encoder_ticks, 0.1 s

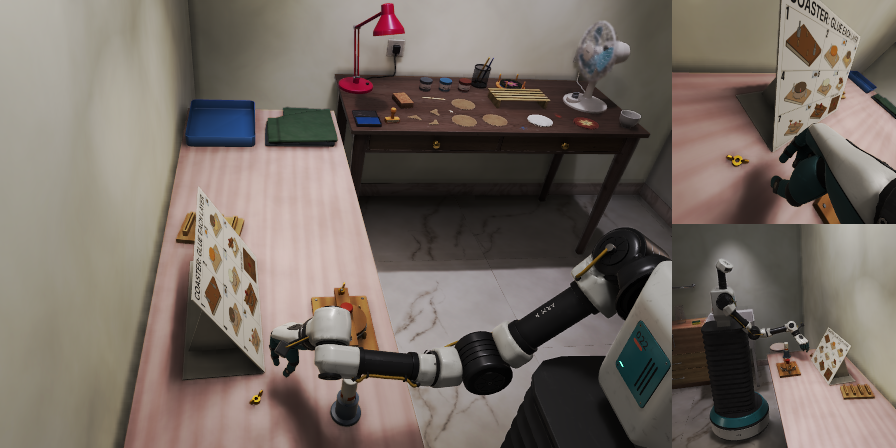R joints 34 -1 67 -27 -73 60, 612 -291 75, 11 10 -99, 57 -82 -2, 11, tips 15 28 124, 15 65 126, 6 44 74, -10 40 66, -22 39 59. Torso joints 374. Base. Camera 633 494 1079, -11 -79 -61, -99 8 8
2431,2039,2812,1744,1217,2729,11,15,28,124,15,65,126,6,44,74,-10,40,66,-22,39,59,374,0,0,2048

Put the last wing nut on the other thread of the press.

2470,2025,2709,1746,1312,2725,11,15,29,124,15,65,126,6,44,74,-10,40,66,-21,39,59,374,0,0,2048
